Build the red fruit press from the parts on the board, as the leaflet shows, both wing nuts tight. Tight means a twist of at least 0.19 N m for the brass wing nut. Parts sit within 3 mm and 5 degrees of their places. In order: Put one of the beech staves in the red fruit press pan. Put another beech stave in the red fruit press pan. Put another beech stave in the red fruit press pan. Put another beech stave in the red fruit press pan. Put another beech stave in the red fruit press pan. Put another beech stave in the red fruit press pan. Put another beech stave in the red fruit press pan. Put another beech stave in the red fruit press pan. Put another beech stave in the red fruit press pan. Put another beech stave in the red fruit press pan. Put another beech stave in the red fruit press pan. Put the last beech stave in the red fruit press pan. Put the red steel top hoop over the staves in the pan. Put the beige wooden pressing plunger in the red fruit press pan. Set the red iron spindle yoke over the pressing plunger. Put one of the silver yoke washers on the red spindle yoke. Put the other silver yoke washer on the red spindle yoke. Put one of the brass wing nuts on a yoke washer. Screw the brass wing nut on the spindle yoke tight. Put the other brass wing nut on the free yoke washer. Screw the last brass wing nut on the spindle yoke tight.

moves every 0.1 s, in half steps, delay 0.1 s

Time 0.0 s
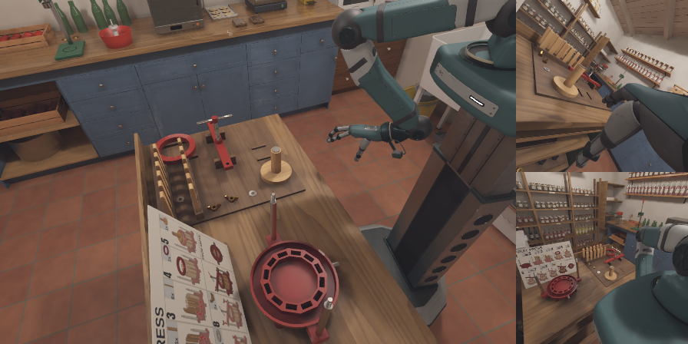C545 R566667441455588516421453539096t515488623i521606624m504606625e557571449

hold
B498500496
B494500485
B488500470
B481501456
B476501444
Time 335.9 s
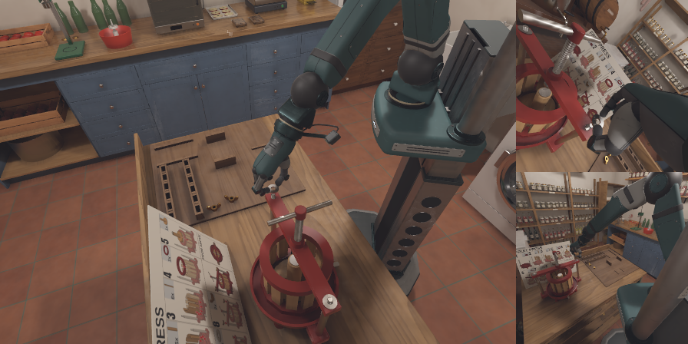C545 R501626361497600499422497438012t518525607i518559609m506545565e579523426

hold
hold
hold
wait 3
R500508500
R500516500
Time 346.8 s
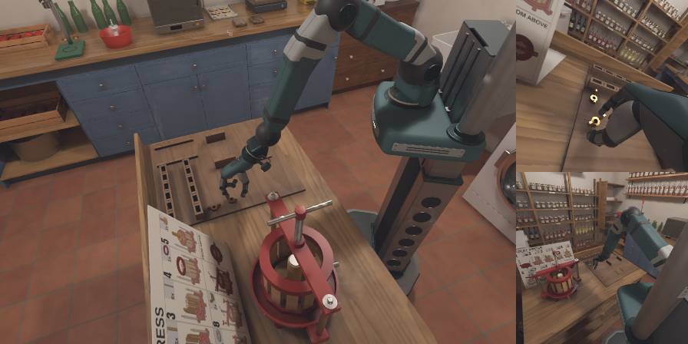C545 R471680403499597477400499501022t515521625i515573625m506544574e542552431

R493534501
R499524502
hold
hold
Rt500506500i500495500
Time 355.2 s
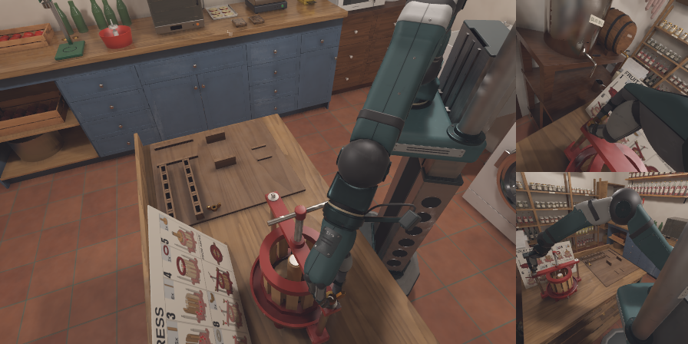C545 R525626300515597482424499435006t516532624i516561626m507545563e579538399

R500504500
R500506500
R499506502
R500504500
R500504500
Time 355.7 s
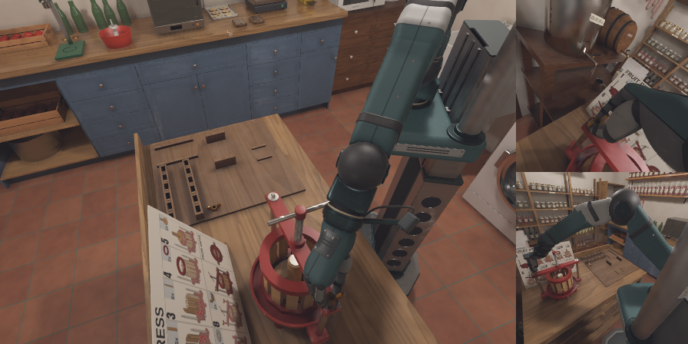C545 R525628300515597481424499435006t516532624i516561626m507545563e578539398

R499504502494510494500
R498504504486522488500
R499506506480528487500
R499506506478528486500
R500506504482522488500
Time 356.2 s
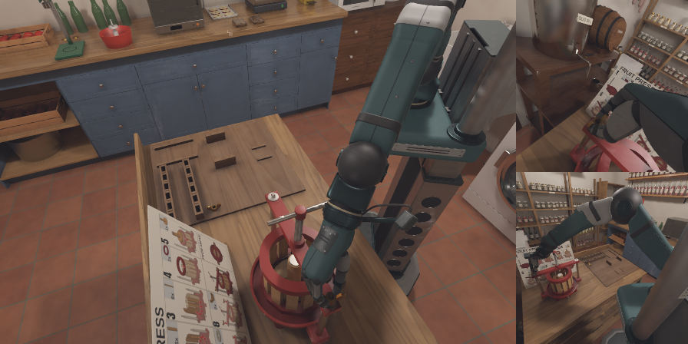C545 R525628300518594470416499445006t515532624i516561626m507545563e579537400

R500504504484518491500
R500504504484516491500
R500504504486514492500
R501498503491508495500
R499492502
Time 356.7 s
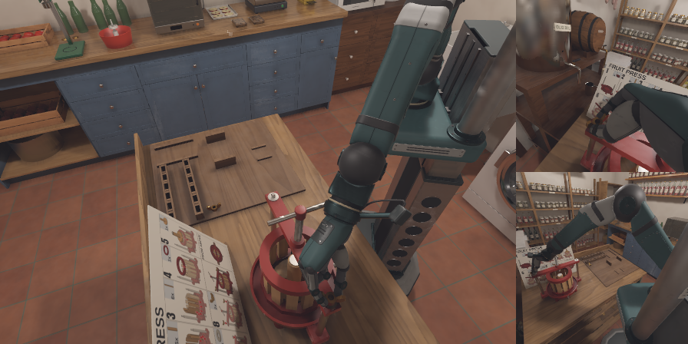C545 R525628300519586453408499460006t516532624i516561626m507545563e579536401

R499490502
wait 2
Rt501512497i502488496
Rt500504499i500496499
Rt500499500i500501500
Rt501497500i500503500
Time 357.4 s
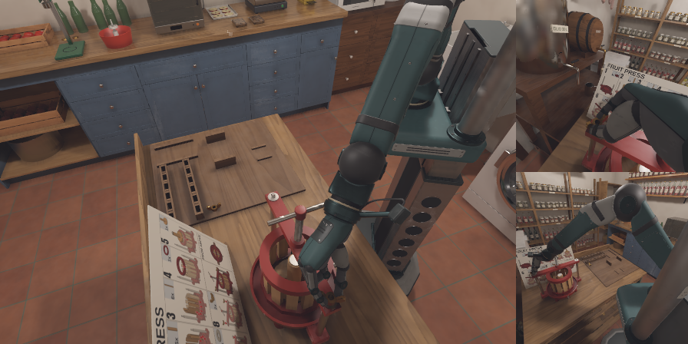C545 R525627300520586452408499461007t515531625i516561626m507545563e580536402

Rt501496500i500505500
Rt501484499i500516499m500499505
Rt500487500i500514500m500499504
Rt499491500m500499508
Ri500503500m500499507
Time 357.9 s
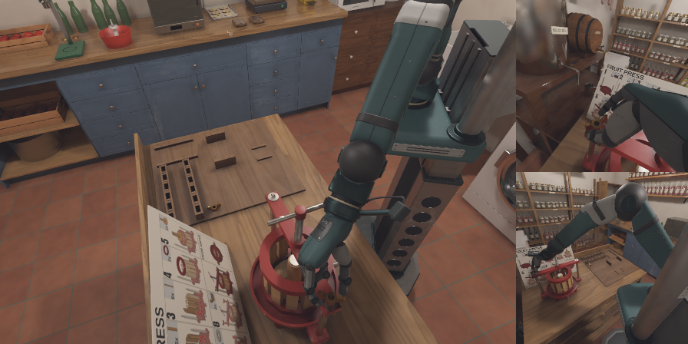C545 R525627300519585452408499461026t516519624i515574625m507544566e580535402

Rm500500506
R500500500502498501500
R502498501508490506500m500500502
R501498503515482515500
R500496504518476517500
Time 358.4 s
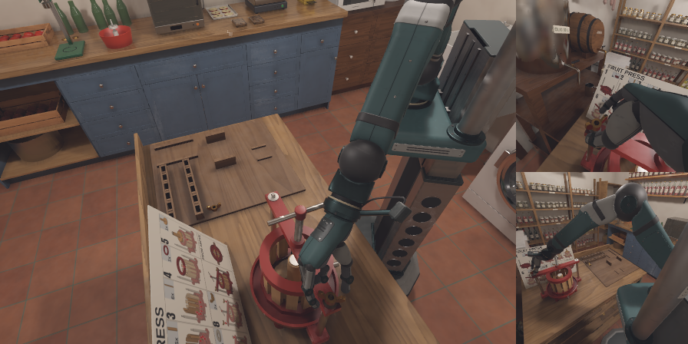C545 R525627301519587454409498458029t515516625i516577625m507544573e580535402

R500498504518476517500
R501496503517476518500
R501498503517474518500
R501498503518474517500
R501498503518474517500
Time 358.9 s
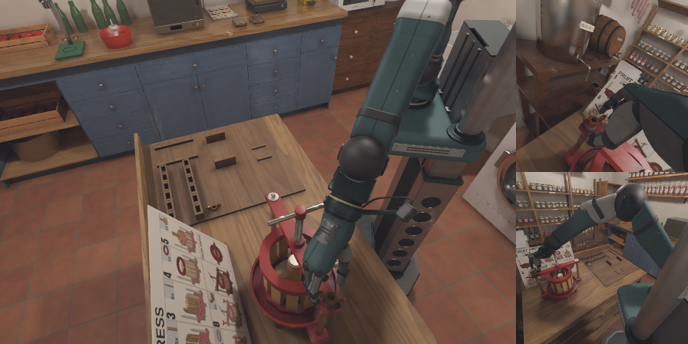C545 R524626302512596474422492438029t515516625i516577625m507543574e580535401

R502498505517474516500
R502496505517474516500
R503496504517474516500
R502500505515474515500
R499500511510484510500
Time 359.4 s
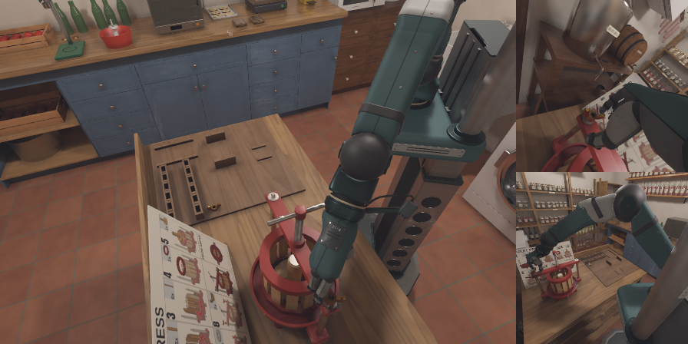C545 R524626304501600491441494420029t515516625i516577625m507543574e580536401

R496498516504496502500
R501498523500502500500
R508500527
R515500526i499497500
R522500523i499496500
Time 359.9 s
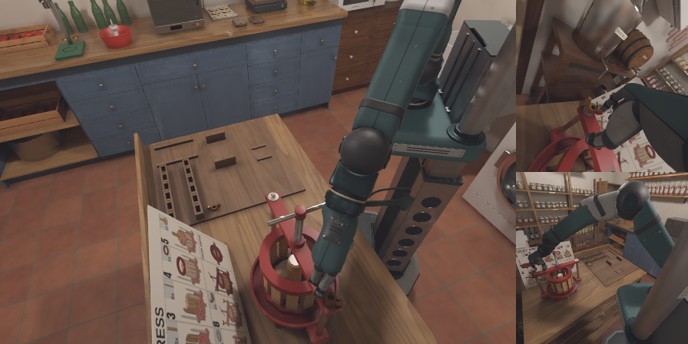C545 R525626308497600495446494416031t515516625i516580625m507543574e581534403

R526500514500498500500i500495500
R528500506500496500500i500494500
R530500496500496500500i501494500
R527500487501494498500
R522500480
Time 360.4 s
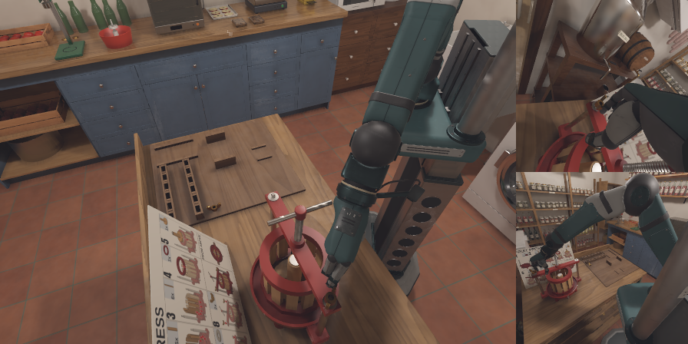C545 R531626311497600495448494415029t515516625i514577626m507543574e584531406

R518500475500494500500
R511500472i501500500
R503500470i501501500
R493502471i501503500
R486502475i501504500
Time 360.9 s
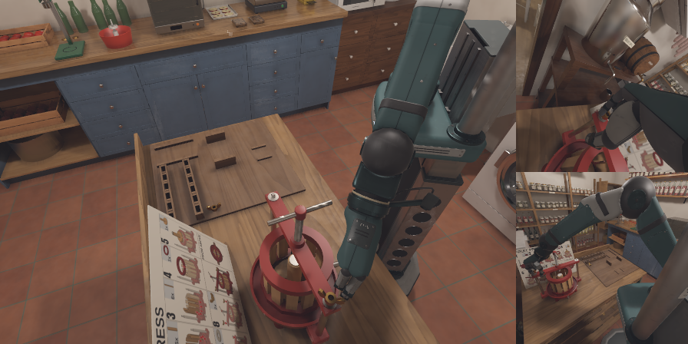C545 R534626305498600495451495413027t515516625i515572625m507543574e584533402

R481500481i501505500
R475500487500502500500i500506500
R472500494500504500500i499506500
R470500502500504500500i499506500
R474500511500504500500
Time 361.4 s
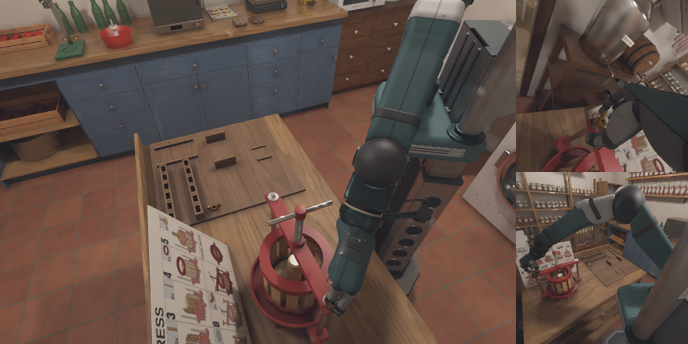C545 R529626301498600496450495414028t515516625i516576625m507543574e581537399

R478500520500504500500
R482500525500504500500i498502501
R488500527500504500500
R497500530500504500500i498499501
R505500532i499497500
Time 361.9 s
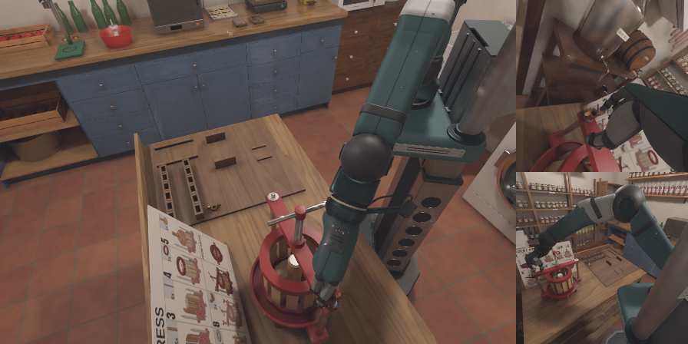C545 R524626305497600496447495415031t515516625i515582626m507543574e580536401

R513500527i500495500
R520500522500500500500i500494499
R524500515500498500500i501493499
R528500508500496500500i501493499
R530500500500496500500i501494499
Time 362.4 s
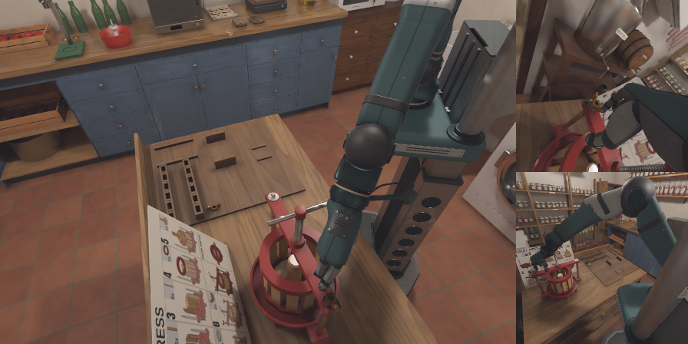C545 R528626311497600495447495416031t515516625i514580625m507543574e582532405

R529498493500494500500i501494500
R523498483
R519500476500496500500i501498500
R513502471500496500500
R505502469500496500500i501501500
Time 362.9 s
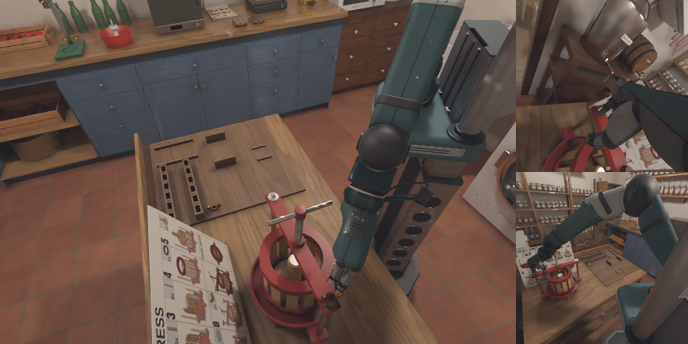C545 R534626309497600495450494414027t515516625i515573625m507543574e584531404

R496502470i501503501
R487500473i501504501
R480500478500500500500i501506501
R476502485500502500500
R473502495500504500500i500506500
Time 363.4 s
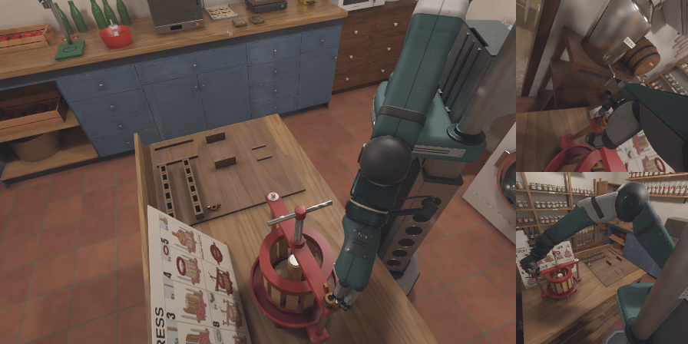C545 R532626302497600495451495413027t515516625i516573625m507543574e583536400

R473500504500504500500i499506500
R478498507500504500500
R486500506i498504500
R493500505
R495500504i498501500
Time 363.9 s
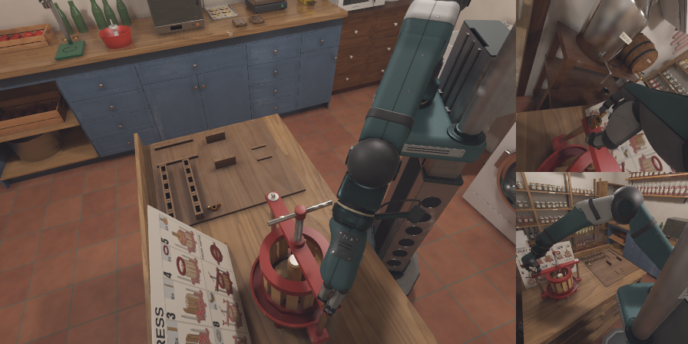C545 R527627301497600496449495414030t515516625i516579626m507543574e580537399

hold
Ri499499500
hold
Ri499498500
hold
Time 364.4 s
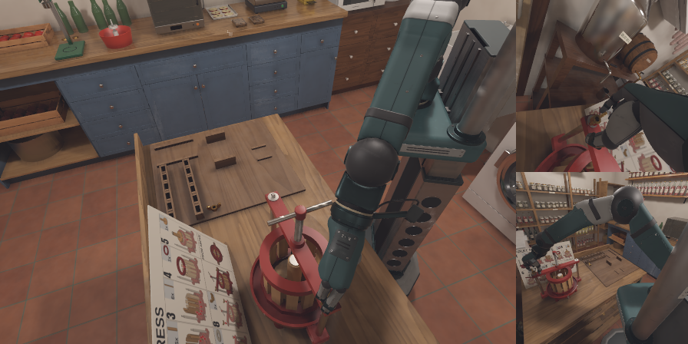C545 R526627302497600496449495414030t515516625i515580626m507543574e580537399

R493500505500502500500
R487500511500504500500i500498500
R487500520
R490500527500504500500i500498499
R497500530i500498499
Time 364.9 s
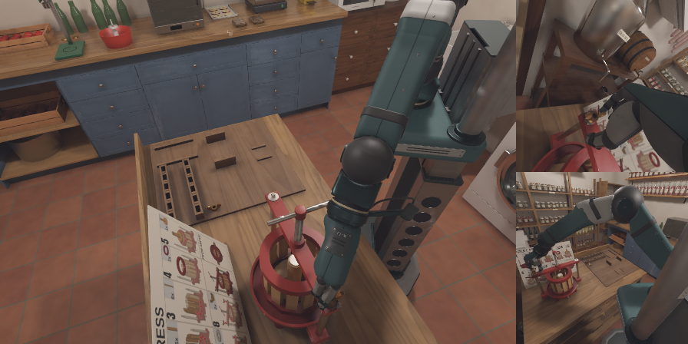C545 R524627304497600496447495415029t515516625i515578626m507543574e580537400

R504498530500502500500
R513500527i500497500
R519500524
R525500516500498500500i501495500
R529498509500496500500
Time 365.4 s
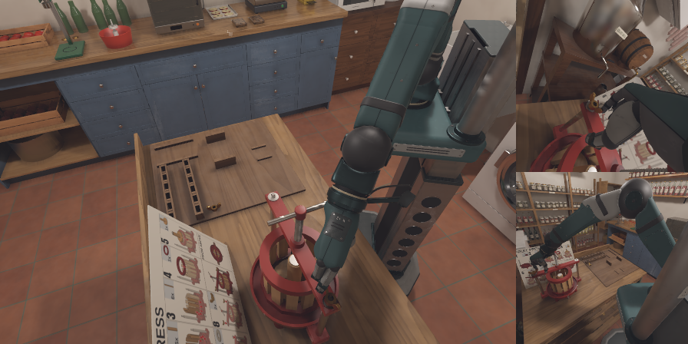C545 R526627311497600495446495416030t515516625i514580625m507543574e581533404

R530500500500496500500
R528500490500494500500i501496500
R523500483i501497500
R519500476501494498500
R513500471i501500500
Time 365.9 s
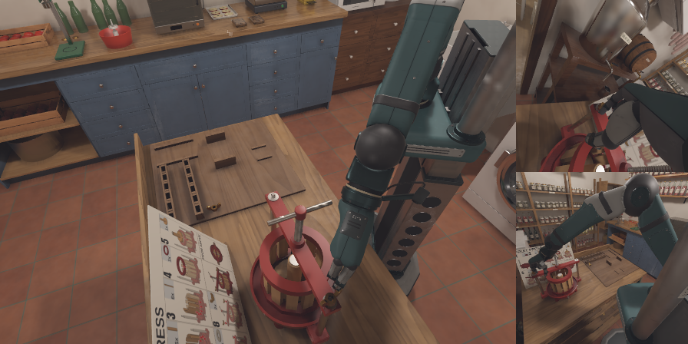C545 R533627310497600495449494414028t515516625i515575625m507543574e584531405

R505500469500496500500
R496500470i500503501
R487500473i500504501
R482502479i500505501
R476502485500502500500i500506500
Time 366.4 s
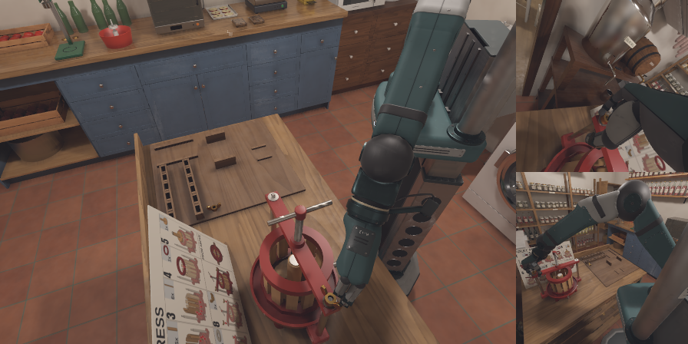C545 R533627303498600496451495413027t515516625i516573625m507543574e583535400

R472500492500504500500
R470500500500504500500i499506500
R472500510500504500500
R475500516500506500500
R481500524
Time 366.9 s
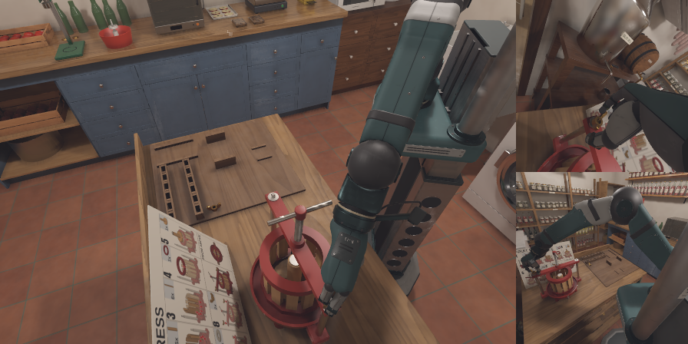C545 R527627301497600496449495414030t515516625i516579626m507543574e580538398

R487500529500504500500
R495500531i499499500
R504500531500502500500i499497500
R510500528i499496499
R517500523i499495499
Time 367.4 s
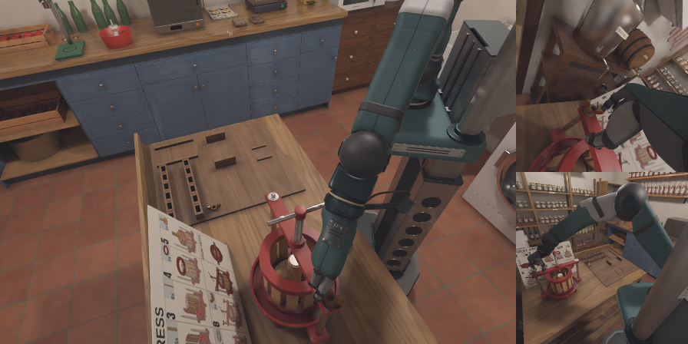C545 R524627308497600496446495416031t515516625i515582626m507543574e580535402

R523500517500498500500i500494499
R528498511i501494500
R530498503500496500500i501494500
R529500493500494500500i501494500
R525500484i501495500
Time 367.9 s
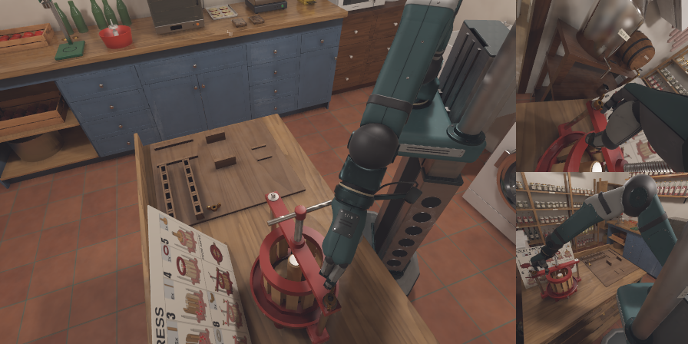C545 R530627312497600495448495415029t515516625i514578625m507543574e583531405

R520500479500496500500
R514500474500496500500i502499500
R507500470500496500500
R498502470i501503500
R490502472
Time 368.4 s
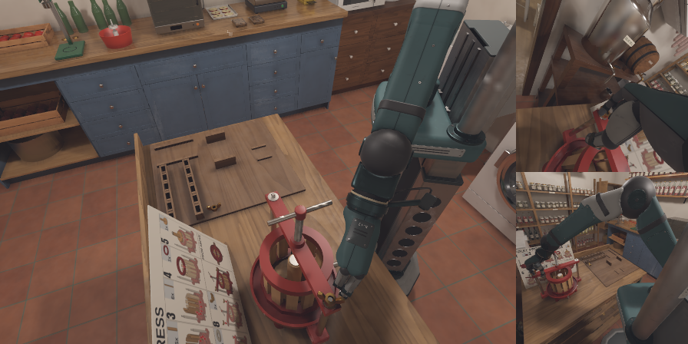C545 R534627306498600495451495413026t515516625i516572625m507543574e584533402

R483502477i500505501
R478500481500502500500i500506501
R473500490i500507501
R471500498500504500500
R471500507500504500500i499505500
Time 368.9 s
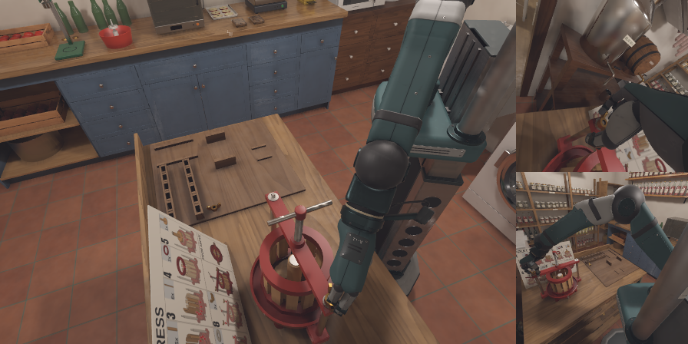C545 R530627300497600496450495413028t515516625i516575626m507543574e581537399

R474500515500504500500
R479500523500504500500i498503500
R486500526500504500500
R493500530500504500500i498500500
R501500532i499498500
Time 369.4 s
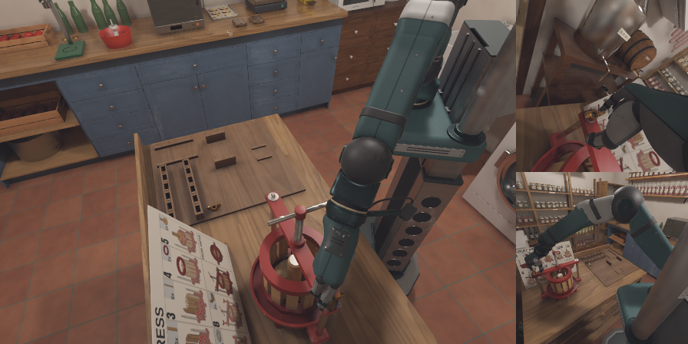C545 R524627304497600496447495415031t515516625i515581626m507543574e579537400

R509500530i499496500
R516500525i500495499
R522500519i500494499
R526500511500498500500i501494499
R528498504500496500500i501494500
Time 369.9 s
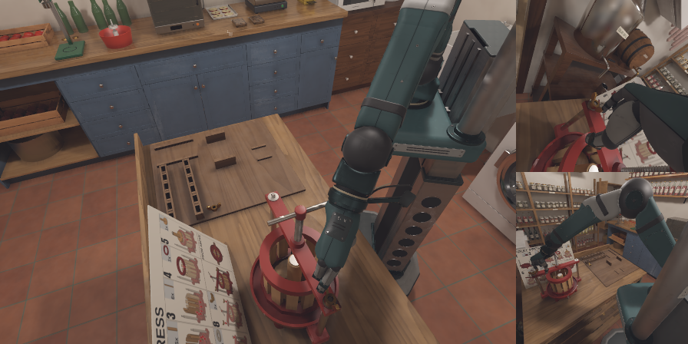C545 R527628311497600496446495416031t515516625i514581625m507543574e582532404

R528500495500496500500i502493500
R524500490500496500500i502493500
R517498489500496500500i503493500
R514500491
R514500491i503493500
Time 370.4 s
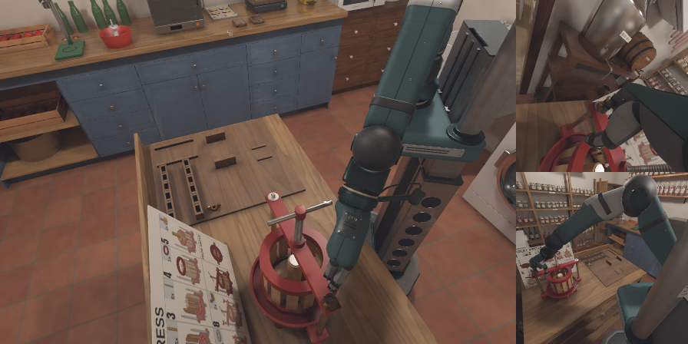C545 R531628311498600495448495415030t515516625i513579625m507543574e583531405

hold
Ri504494500
R514500494
hold
Ri504494500
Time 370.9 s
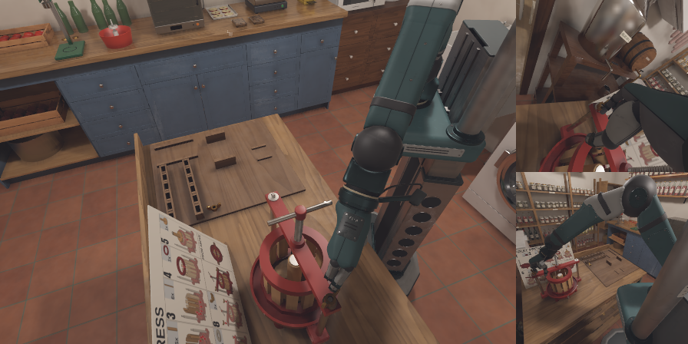C545 R531628310498600495448495415029t515516625i514577625m507543574e584531405

R512500495
Ri505494500
hold
hold
hold
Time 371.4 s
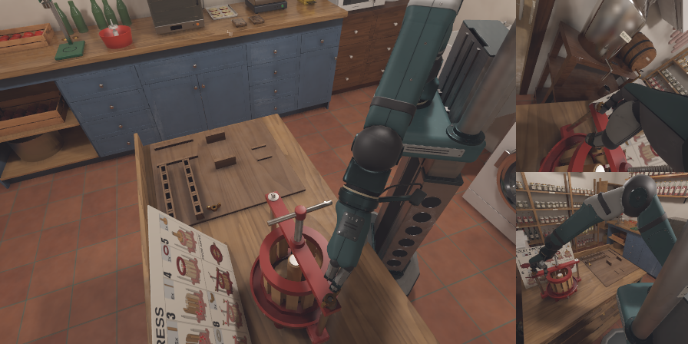C545 R531628310498600495448494415029t515516625i515577625m507543574e584531405

R510488499t500510500i501488500
R505476498t500504499i500495499
R501472489503490506500t501514497i500488497m500500498
R493478483508482511500t502524494i502480494m500500497
R486488475509478516500t502528492i503475492m500500497
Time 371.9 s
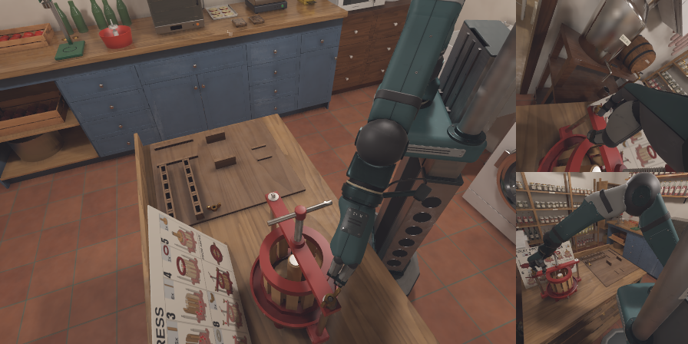C545 R532624310496600496451495413018t515523624i516569624m507543574e584531405

R486496472508474518500t499497502i498504502m499500502
R488498471510474519500t500496502i499504503m500500501
R490500472511474517500t499486504i498513504m500500502
R489506474508474518500i499507502
R491514475508478515500m500500501
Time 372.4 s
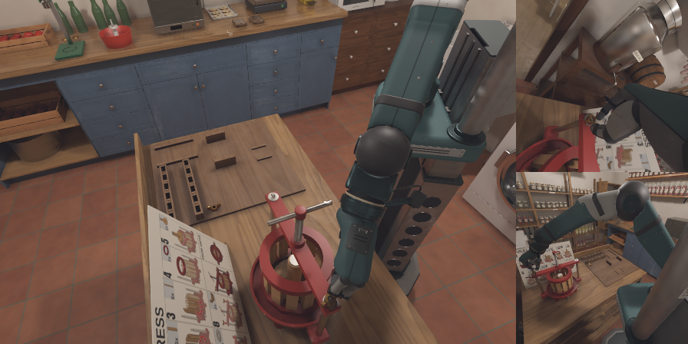C545 R527622303480598503473497404003t516534623i516560624m506543573e582535400

R495524484504486509500
R498532495501498503500
R497520501498512492500
R496506503496524482500
R497500501493528478500
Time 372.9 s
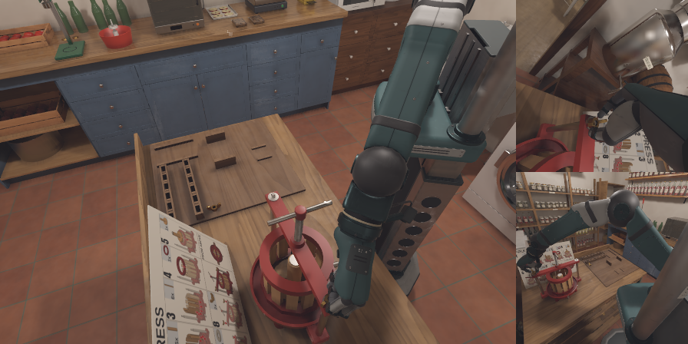C545 R526628299475597504480499402013t515527624i515566625m507543574e580540396

R496500500493530480500
R495498502493530480500
R496498503492528482500
R496498503490528481500t500501500
R496498503489530483500
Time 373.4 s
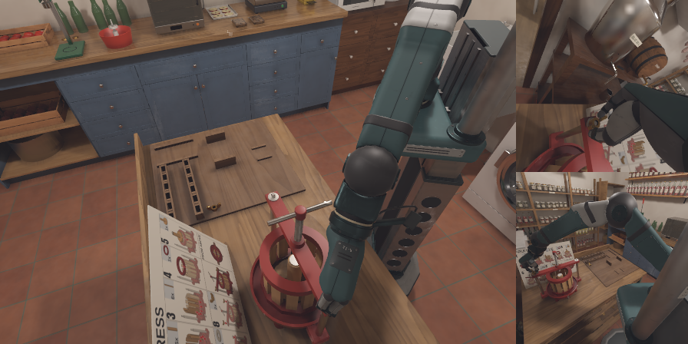C545 R525628299495600502455499411013t514526624i515566625m507543574e579541396

R495500504489530483500t502502500
R495500504486530483500t504502500
R494500506486530483500t506503500i499500500
R496500507486530483500t508503500
R494500506483530484500t510503500
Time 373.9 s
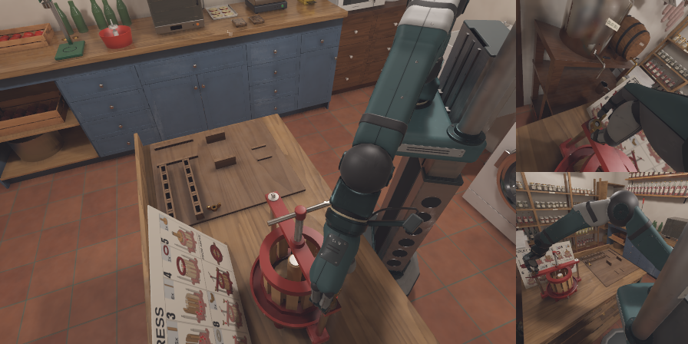C545 R526628299511599489432499427014t509526624i516567626m507543574e579540397

R495502509483528486500t512503500
R495502509484524487500t515503500i498499499
R494502508488520489500t517503500
R494502508487518491500t519503501
R494502508487518491500t520503500i497497499
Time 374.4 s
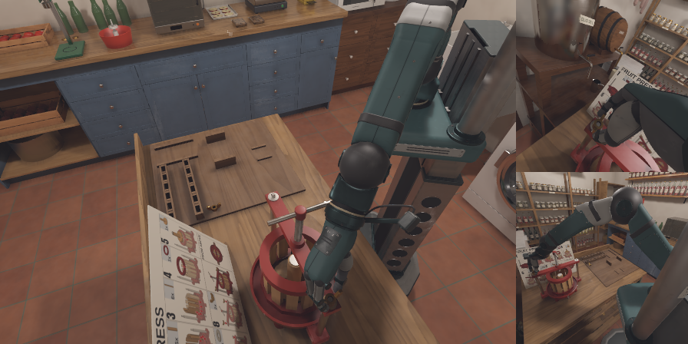C545 R526628299518594472418499443014t507527623i516568626m507543574e579538399

R494502508487518491500t512504500i498496499
R494502508486518492500t510507499i500492498m500500497
R493504510484518491500t509509499i500491498
R492504511484518491500i500491498m500500497
Rt511509499i499490497m500500497
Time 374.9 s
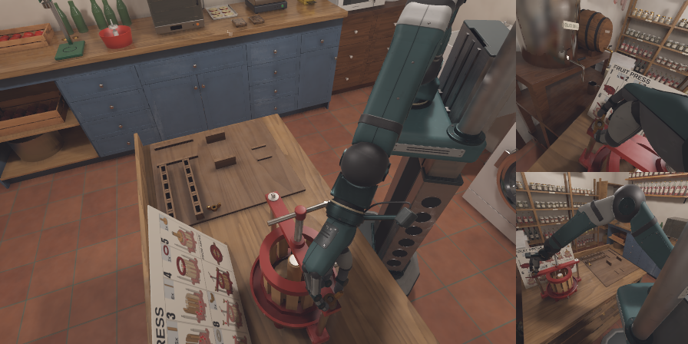C545 R526628299520589458411498455012t504529623i517568625m507543572e580536401

R491504509497506496500m500500497
Rm500500497
Rm500500497
R491504509498504499500t513509499i499489497m500500497
R491504509491510495500t513510499m500500497
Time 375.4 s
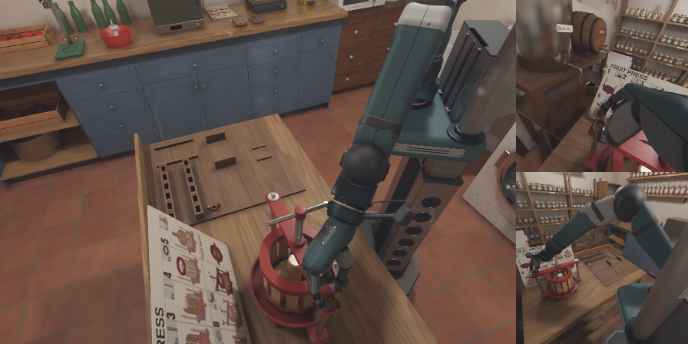C545 R526627299520587454409499458010t503530622i518567625m507543567e580536401

R492504511486514492500m500500497
R492504511489512494500
R490506510
Rt515507500m500501499
hold
R488506509500502500500t511507500i499491498m500501499
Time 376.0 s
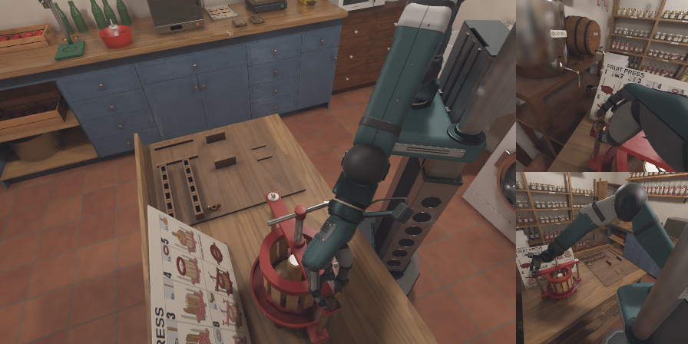C545 R526627299520583447407499464009t501531622i518566625m507544564e580535401

R489506508506498501500t510504501i498494499m500500502
R490504506513492505500t509498502i498500500m500500506
R490504506517488507500t508494502i497504500
R491504504519486508500t509494502m500499508
R491502504517486507500t512494502i497504500m500500506
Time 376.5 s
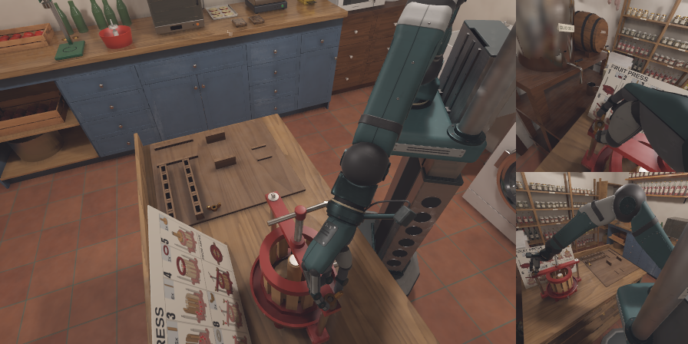C545 R526627299520588457410498456013t503528623i518567625m507544569e580536401

R494502503514486508500t514494502i498505500m500500505
R494502503514486508500t516494501i497506500
R495498502514486508500t517495501
R495484502509492505500t516496501i496507501
R496466503t516497501i496505501
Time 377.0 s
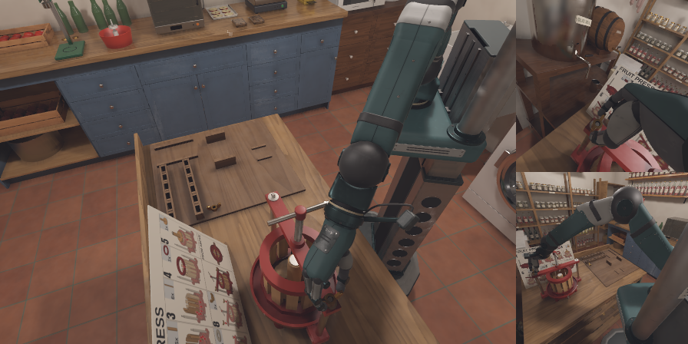C545 R525627300518594472418499443021t512521624i516571625m507544575e579537400

R496446503t503506500i499498500m500500499
R498442504t494513498i502489498m500500497
R499464502t493517496i503483496
Rt495499500i501500500m500500501
hold
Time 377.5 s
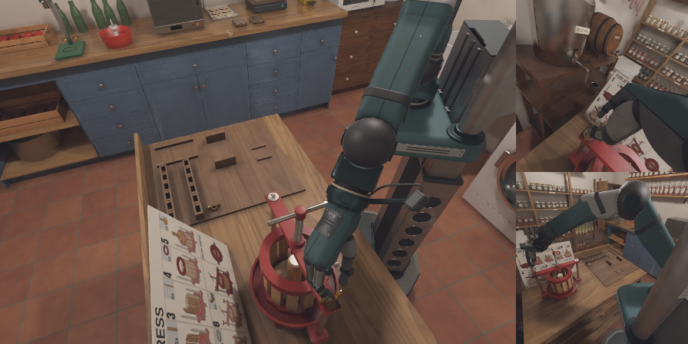C545 R525617300518594472418499443006t517532622i516562623m507544572e581534403

Rt498491502i499508502
R500494500t499491501i499508501
R500470500t500492500i500508500
R498446504
R491436518500502500500i500503500
